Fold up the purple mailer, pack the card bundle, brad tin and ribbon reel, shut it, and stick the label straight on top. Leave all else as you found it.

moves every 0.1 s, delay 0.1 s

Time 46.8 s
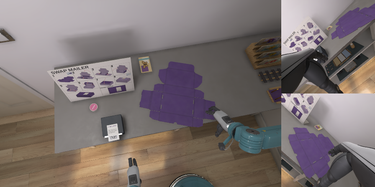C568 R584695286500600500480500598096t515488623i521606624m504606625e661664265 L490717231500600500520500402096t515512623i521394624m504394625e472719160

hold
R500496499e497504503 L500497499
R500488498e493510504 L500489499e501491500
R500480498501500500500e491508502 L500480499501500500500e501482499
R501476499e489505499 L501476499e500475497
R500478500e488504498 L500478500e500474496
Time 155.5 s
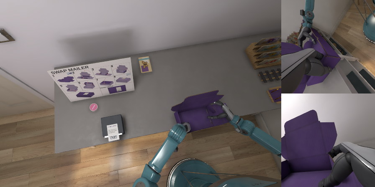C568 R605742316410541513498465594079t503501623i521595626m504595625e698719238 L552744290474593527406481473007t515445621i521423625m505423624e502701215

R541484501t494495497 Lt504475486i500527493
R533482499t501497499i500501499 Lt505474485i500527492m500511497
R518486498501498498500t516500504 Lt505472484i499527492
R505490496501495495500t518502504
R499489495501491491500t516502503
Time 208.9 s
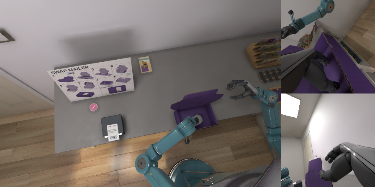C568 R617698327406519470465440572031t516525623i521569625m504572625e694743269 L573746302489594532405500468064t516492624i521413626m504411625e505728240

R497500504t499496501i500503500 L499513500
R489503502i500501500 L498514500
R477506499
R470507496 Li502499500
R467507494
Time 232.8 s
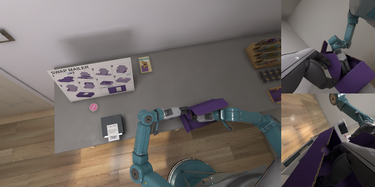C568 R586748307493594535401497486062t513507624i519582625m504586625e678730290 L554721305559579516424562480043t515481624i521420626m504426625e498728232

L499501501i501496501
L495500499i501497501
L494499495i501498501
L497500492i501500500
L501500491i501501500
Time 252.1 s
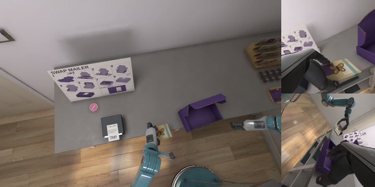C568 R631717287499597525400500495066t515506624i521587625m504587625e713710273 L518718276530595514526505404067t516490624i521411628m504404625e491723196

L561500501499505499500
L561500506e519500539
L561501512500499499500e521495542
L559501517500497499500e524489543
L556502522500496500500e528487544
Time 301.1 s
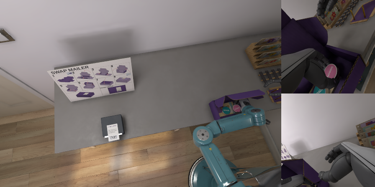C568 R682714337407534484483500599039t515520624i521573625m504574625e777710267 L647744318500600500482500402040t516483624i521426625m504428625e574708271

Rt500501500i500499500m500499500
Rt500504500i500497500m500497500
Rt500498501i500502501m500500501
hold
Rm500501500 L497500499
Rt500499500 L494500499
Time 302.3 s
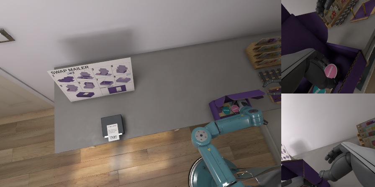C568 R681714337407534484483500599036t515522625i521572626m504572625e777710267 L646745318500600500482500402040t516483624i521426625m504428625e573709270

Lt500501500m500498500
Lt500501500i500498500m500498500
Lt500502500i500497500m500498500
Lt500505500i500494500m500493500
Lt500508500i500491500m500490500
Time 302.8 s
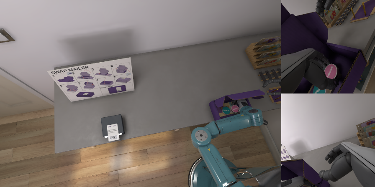C568 R681714337407534484483500599036t515522625i521572626m504572625e777710267 L646745318500600500482500402046t516485625i521424625m504426625e573709270

Lt499505500m500491500
hold
hold
hold
Lm500499501
hold
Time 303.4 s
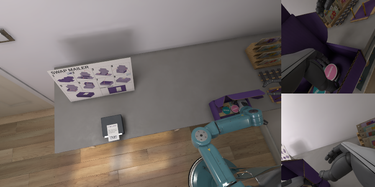C568 R681714337407534484483500599036t515522625i521572626m504572625e777710267 L646745318500600500482500402062t515492625i521415625m504415625e573709270

hold
hold
L499491500
L499479498e498487504
L500464491500501499500e497480505
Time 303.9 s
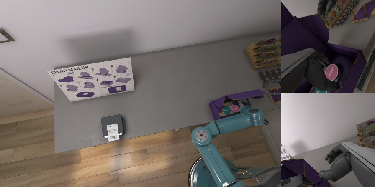C568 R681714337407534484483500599036t515522625i521572626m504572625e777710267 L646743318500600500482500402062t515492625i521415625m504414626e573709270

L498455483499503498500e493478503
L490456472499505496500e482483496
L479464464498506493500
L462476465496507488500
L448486471495509485500
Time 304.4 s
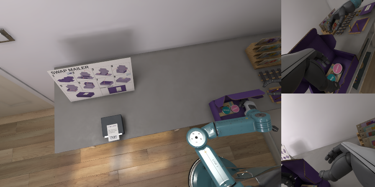C568 R681714337407534484483500599036t515522625i521572626m504572625e777710267 L641723307506600499476500403062t515492625i521415625m504414626e565700269

L438494478494509483500
L434497484493508482500
L433498491493506481500
L436498498493503479500
L447498506495497477500
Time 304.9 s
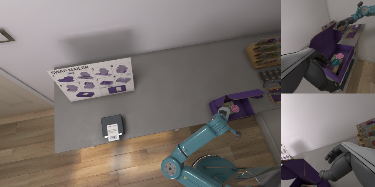C568 R681714337407534485483500599036t515522625i521572626m504572625e777710267 L607718296539591484461501408062t515492625i521415625m504414626e535708239

R500500501 L459498514497491475500
L471499520498485474500
L479500524499481474500
L484500525500480474500e501514482
L487500525500480475500
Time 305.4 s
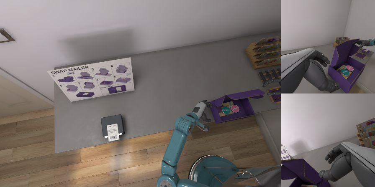C568 R681714338407534484483500599036t515522625i521572626m504572625e777710267 L591715306579561495486510401062t515492625i521415625m504414626e529715220

L495501527500483479500
L504501527500487483500
L510500524500492490500
L512500517500496496500
L508500509
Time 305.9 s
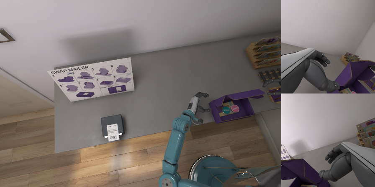C568 R681714338407534485484500599036t515522625i521572626m504572625e777710267 L592714320592535516513510401062t515492625i521415625m504414626e533723220

hold
hold
hold
R499500499 L502500500t500495500i500506500m500506500
R497500499501499500500 L503500500t500489500i500511500m500512500
R495500499 L504500501t500489500i500512500m500512500
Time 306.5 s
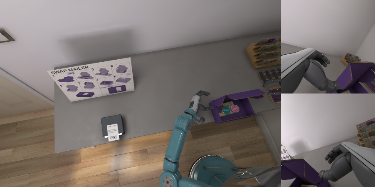C568 R681714337407534484484500599036t515522625i521572626m504572625e777710267 L593714321592535516514510401060t515491625i521416625m504416626e534723222

R494500499502499500500 L506500501t500498500i500501500m500501499
R492500498503499501500 L507500501t501494499i499504499m500502499
R492501498503499501500 L508499502t500497500i500502500m500502500
R492501498502499500500 L508500502t500501500i500501500m500501500
R492500498502499500500 L508500501t500496500i500503500m500502500
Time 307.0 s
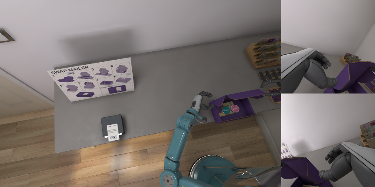C568 R677714337407534484482496598036t515522625i521572626m504572625e775713269 L596715322592535516514510401040t515481624i521426625m504425625e535723224

R491500498502499501500 L508500501t500499500i500501500
R491500498502498501500 L508500502t500495500i500503500
R490500498503499500500 L510500502t500501500i500499500
R489501497502499500500 L513500502t500501500i500499500
R486500496 L516500503
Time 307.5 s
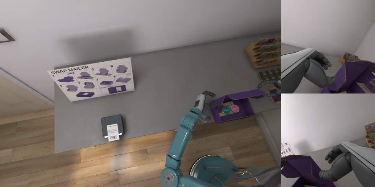C568 R672714336408534483479492597036t515522625i521572626m504572625e773716271 L601714323592535516514510401034t515477624i521429625m504428625e536724226

R482500496501500500500 L518500504
R479500496 L521500504
R478500495 L522500504
R478500495 L521500503
R480500496 L518500503
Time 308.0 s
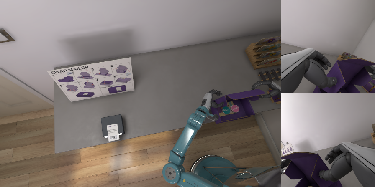C568 R664715334408535483479490597036t515521625i521572626m504572625e767721275 L610714324592535516514510401036t515479624i521428625m504428625e539726231

R485500497 L514500502
R490500498 L510500502
R495500499 L505500501500499499500
Lt501499500
hold
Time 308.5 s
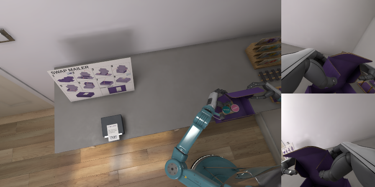C568 R655714332408535483479490597036t515521625i521572626m504572625e762726278 L618714325592534517514510401036t515479624i521428625m504428625e542728234

R499501500
Rt501500499
Ri500496500m500497500 Li500502500m500503500
Ri500494500m500495500 Li500505500m500505500
R500500501t500499501i500499500m500495500 L500500501t501500500m500505500
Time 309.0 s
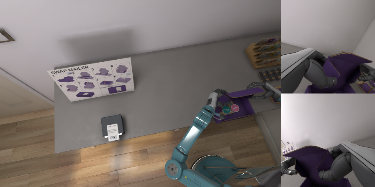C568 R655715332408535483479490597036t515521624i521572626m504572625e762726278 L618714325593534517515510402036t515479624i521428625m504428625e542728234

Rt500504500i500497499m500500499 L500500502i500505500m500505500
R499500502499500500500t501513498i500494498m500500499 L500500502t501496500i500501500m500501500
R499500503t502519496i499489497m500497499 L500500502499499500500t501488498i500504499m500501499
R499500504t502517496i499489497m500495499 L499500503t501481496i500508498m500503499
R500499503t501512497i499488497m500494499 L499500503t501482495i499510497m500505498
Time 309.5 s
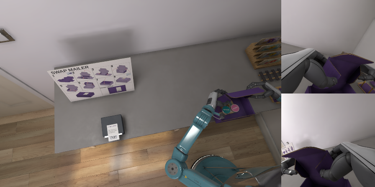C568 R655715333408534483479491597028t515525624i521568625m504569625e761726279 L618714326592534517515509402032t515479625i521432625m504433625e543728235

R500499503499500500500t500508498i500489497m500495499 L499500503t501486496i499512496m500506498
R500500503m500496499 L499500503499499500500t501491498i499511497m500506499
R500500503t500507498i500492498m500497499 L499500503t501494499
R500499503499500500500t500508498m500497500 L499499502t500494499i500508498m500503500
R500499504t500508498i500494499m500497500 L499499502499500500500t500493498i500508498m500503499
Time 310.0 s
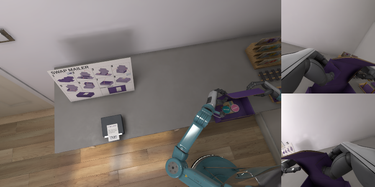C568 R655715334408534483479492597009t516536622i521558623m504562623e760726280 L618714328592534518516508402008t516464621i520441623m504439624e543728236

R500500504t500508498i500494499m500497500 L498500502499499500500t500492498m500504499
R500500503t500508498i500493498m500497500 L498500502t500492498i500507498
Rt500508498i499492498m500497500 Lt500492498i500507498m500503500
Rt500509497i499491497m500497499 L499500501t500491498m500503500
Rm500496499 Lt500493498
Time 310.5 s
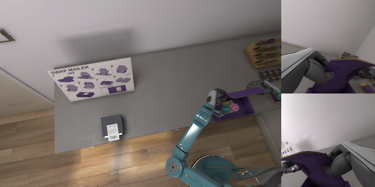C568 R654714336408534482479493597003t516539622i521556624m504558624e759726281 L617714329592534518517507402003t516462622i521445623m504443623e543727237

R500500501t500510497i500490497 L500500501t499494499i499505499
Lt499494498m500503499
Rt501511497m501496499 L500500500
Rt501512496i499490496 Lt500493498i500506498m500504499 B500501500
Rm500495498 B501508500
B502521500
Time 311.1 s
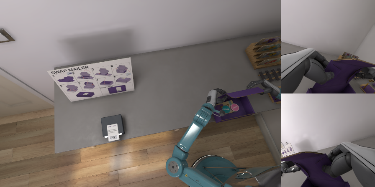C568 R654714336408534482479493597002t516538623i522555625m504556624e759726281 L617714329592535518517507402003t515463623i520445624m504444624e543727237

Lt499491497 B503535500
B504547500
B505555500
B506558499
R499500499 Lm501504498 B506556499
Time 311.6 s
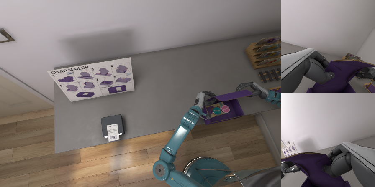C568 R635714332408534482479493597002t515538623i522554625m504556624e739726276 L597714325592535518517507402003t515463623i521446624m504445624e523727233

B505551500
R501500500499500500500 B504543500
B503532500
B502517500
Rt501513495m501494497
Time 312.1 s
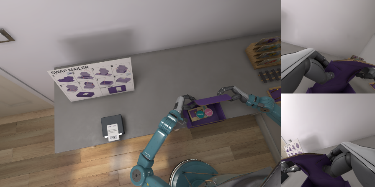C568 R608714327408534482479494598002t515538623i522554625m504556624e713726271 L571714320592534518517507402002t515463623i521446624m504445624e497727228

hold
hold
R499500500 Lt500492498m500505498
hold
hold
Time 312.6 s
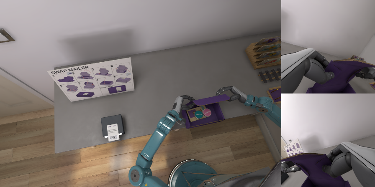C568 R608714327408534482479494598002t515538623i522554625m504556624e712726271 L570714320592534518517507402002t515463623i521446624m504445624e497727228

hold
R500500499502499500500 L500501499502501500500
R500501498505498501500 L500501497506502501500
R501502496510496502500 L501502495510504502500
R501502495514495503500 L502503494513505503500t499491497i500505499m500506497
R501503494516494503500 L502505494515506503500
R502505494517494503500 L502506494517506503500t499489496i500507497m500507496
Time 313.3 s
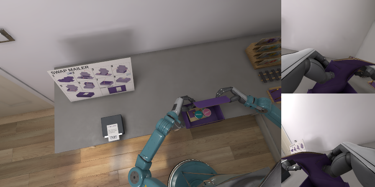C568 R608715325408534482474480594002t516538623i522554625m504555624e714726269 L570715318592534518511521403002t515463624i521445625m504446624e496728225

R501506495517494504500 L501507495517507504500t499487495i499509496
R501507496517494504500 L501509497517507504500t498486495
R501509497517494503500 L501511498517507504500m501506497
R501512497518494503500t497513496 L501513498517507504500
R500513498518493503500 L501514499517507504500
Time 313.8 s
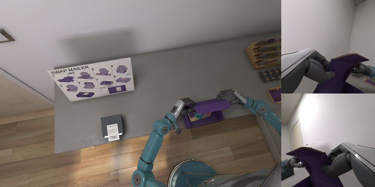C568 R609716322407534483468453582001t518538623i522555625m504554623e711734264 L571716315592534518499548412001t517462623i521445625m504448623e501736222

R500513498517493503500 L501514500517507504500
R500512497517494503500 L501513498517507504500
R501512495518494503500 L501513497517507503500
R501512495517493503500t498514495i499491497 L501513496516506503500
R501510495515494503500t498511496i499493498 L501512495515506503500
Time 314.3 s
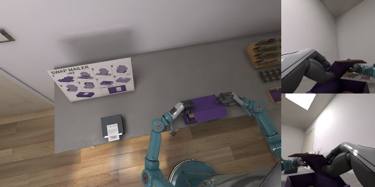C568 R609723320407534484463425555002t516537624i522555625m504554623e697747259 L571722313593534517484575435002t516463624i521446624m504447623e513745224

R500508496512495502500t498510496i499494498m500497499 L501510496511505503500t497486494
R500506497508497501500t498512495i499493497 L501508497507503502500
Rt498514495i499492497
Rt498512495i499494497
Rt498510496i500496498m500498499
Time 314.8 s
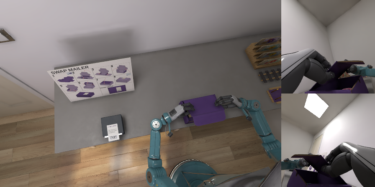C568 R609726318407534484462415538002t516537624i521554625m504554623e691751258 L572726311592534518478585451002t516463624i521446624m504447623e518748224

hold
Rt498510497 L500500500500500500500
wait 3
L500500500500500500500
Lt497486495i500508497
hold
hold
Rt498509497i499495499 Li499507497
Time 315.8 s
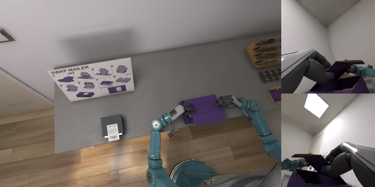C568 R609726318407534484462416538003t516537624i521555625m504554623e692750258 L572726311592533519479585452002t515464624i521446624m504447623e518748224

Rt499504499i500498500m500499500 Lt498493498i499503499m500503499
Rt500499500i500500499m500501500 Lt500500499i500499500m500499500
Ri500501499 Lt500501500
Rt500499500i500502500m500502500 Lt500501500i501498500m500498500
Rt500499500i500502500m500502500 Lt500501500i500498500m500498500
Rt500498499i500503500m500503500 Lt500502500i500497500m500497500
Rt499491499i500510500m500511501 Lt500509500i500489500m500488501
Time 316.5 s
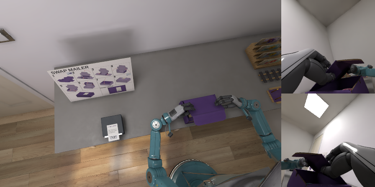C568 R610726318407534484462416538010t516533624i521559625m504557623e692750258 L572726311592534519479585452009t515468624i521442625m504444623e518748224

Rt499491499i500512500m500514502 Lt500509500i500487500m500486502
Rt499491500i500511500m500512502 Lt500509500i499488500m500488502
Rm500503501 Li499493500m500497501
Rt500500501m500501501
Rt501509499i500495500m500498500 Lt500497500i500498500m500499500
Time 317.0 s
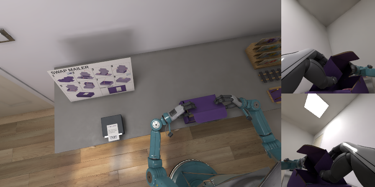C568 R609726318407534483462416538035t515522624i521573625m504570625e692750258 L572726311592534518479585452035t515479624i521427625m504430625e518748224

Rt501513498i500492499m500497499 Lt500490499i500504500m500501500
Rt501509498m500498499
Ri499492499m500498500 Lt500492499
Rt500503500m500499500 Li500503500m500501500
Lt501496499i500504499
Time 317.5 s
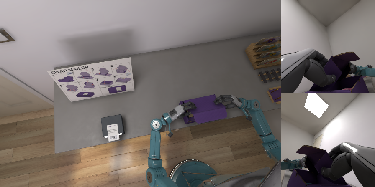C568 R609726318407534483462416538023t515531623i521570625m504568624e691750258 L572726311592534518479585452026t515472624i521429625m504432625e518748224

Rt500504500i500493499m500499500 L500500501499501500500m500502499
Ri500495499m500498500 Lt500496499
Rt500502500 L501500501500501501500
Rt499500500i500496499m500499500 Lt500498500
Rt499499500i500497499 L500500500500500500500t500499500i500500501
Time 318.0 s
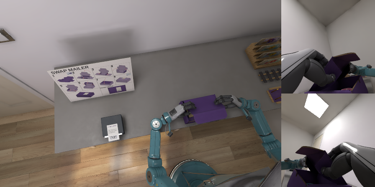C568 R609726318407534483462416538020t515532624i521568625m504566625e691750258 L572726311592534517477584452021t515469623i521432624m504433624e518747225

Rt499498500i500498499m500501500 Lt500501501i500499501m500499501
Ri500499500
Rt500498500 Lm500500501
hold
Lm500501500
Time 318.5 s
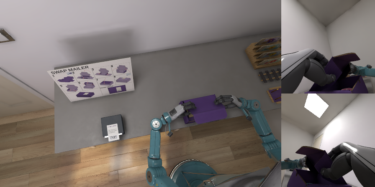C568 R609726318407534483462416538024t514529624i521569625m504567625e692750258 L572726311592534517478584451024t515471624i521431625m504433625e518747225

hold
Ri500499500
R503500501 L497500500
R518499504 L483499497t500506500i500495500m500495500
R535497507t500499500i500500499 L467499494t500516501i501487501m500485501
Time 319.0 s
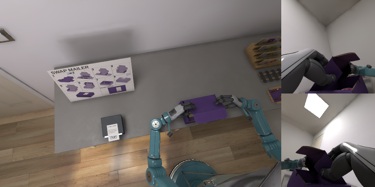C568 R611726319408534483462416538025t515528624i521570626m504567625e692750258 L571726311592534517478584451024t515471625i521430625m504433625e518747225

R543495508t500498500i500501500m500502500 L459498491t500523500i500482500m500481500
R540495508t500497500i500502500m500503500 L460496492t500519500i500485500m500483500
R525496506499502497500t500494500i500505500m500506500 L475495496498500501500t500511499i500492499
R508497504497506492500t500488501i500509500m500510501 L491495499496499503500
R500496505495511486500i500507500 L499493500493498506500
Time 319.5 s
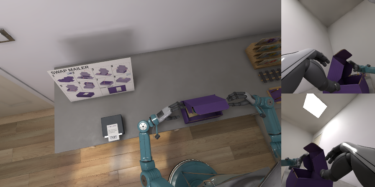C568 R628724322408537485460417540034t514524624i521574625m504572625e700747257 L554724308592535517477583450068t515495625i521411626m504411626e511744222

R498495507492515481500t501493500e540470500 L499490501491497508500
R498494509491518477500m500502500e548453507 L498487503488496510500e474479498
R497494509491519476500e546439514 L499485503485495512500
R497493509492519477500t500499500e534438520 L498484503485495512500
R497493508493518479500e515455522 L498485503486496512500
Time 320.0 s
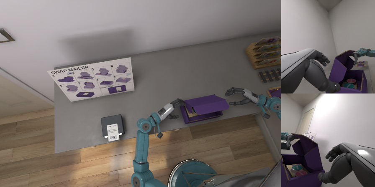C568 R628723327427569502448444565049t515515624i521579625m504579625e720727259 L553718309583555513467565432070t515495624i521411625m504411626e499735221

R497494510492518478500e494478527 L499485503485496512500
R497494512491520477500 L499483503484495513500
R497494514491521476500 L499483504484494513500
R497495514491521476500 L498484505484494513500
R496495513491519476500 L499484504484495514500
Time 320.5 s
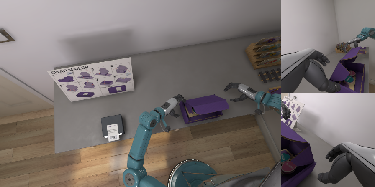C568 R628721333464593508459477588050t515514624i521579625m504579625e716715276 L551711310566575501462535414070t515495624i521411625m504411626e490717228

R495495513492516477500 L500484504485495514500
R493496513493507481500 L503483503489495514500
R491497513495496487500 L507482503493495514500
R488499514496484494500 L513481501499496515500
R485500515496474499500 L516480500504497516500
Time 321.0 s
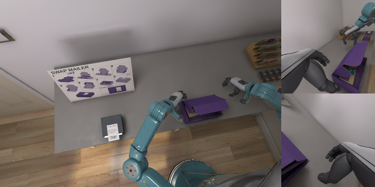C568 R626719339496600499468499595050t515514624i521579625m504579625e694708294 L552703312547588490465508407070t515495624i521411625m504411626e492700239

R484500515497469503500 L520479499509499516500
R484500515497468504500 L523478499512500517500
R484500515497468504500 L526481499512500516500
R483500516497468504500 L528485500511500514500
R482501515498468504500 L531491502509500510500
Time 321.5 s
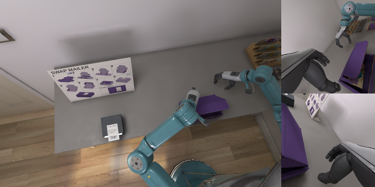C568 R616719348496599489420503560050t515514624i521579625m504579625e686706297 L563692312516598508465513407070t515495624i521411625m504411626e497688247

R482501513498468503500 L533496504507500507500
R478503506501468502500 L536502506505500504500
R472507497506469501500 L538505508503500501500
R467511489510471501500 L535507507e523497515
R464512483513474501500 L530507506501500499500e519497511
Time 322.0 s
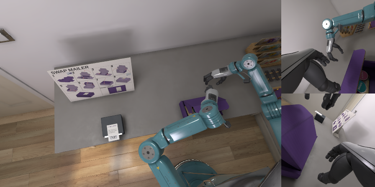C568 R604721351499599490400499505050t515514624i521579625m504579625e666698302 L582692315507598518464519409070t515495624i521411625m504411626e509683256

R470511483512480500500 L522505505
R479508487508486500500 L515503503501500500500
R489505494504492500500 L508502502501500500500
R496502498
hold
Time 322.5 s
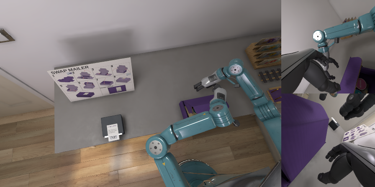C568 R592725345499600505403500477050t515514624i521579625m504579625e658700301 L590693317507598519464521409070t515495624i521411625m504411626e516682260

hold
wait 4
R501500501
hold
hold
R500504497 L500502499
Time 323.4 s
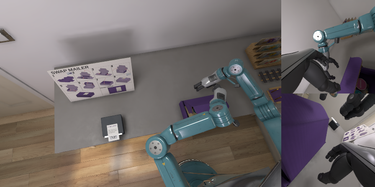C568 R592725345499600505403500477050t515514624i521579625m504579625e658700301 L590693317508598519464521409070t515495624i521411625m504411626e516682260

R500510493 L500503499
R501517490500499500500 L500504499
R502520489 L500505498
R501520489 L500507498500499500500
R501517491 L500507498
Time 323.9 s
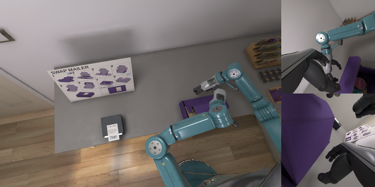C568 R592730342499600505403500476050t515514624i521579625m504579625e661706300 L590695317508598520464521409070t515495624i521411625m504411626e516683260

R501512494 L500505498
R501507497 L500503498
R500503499 L500505498
L501508497
L502511494
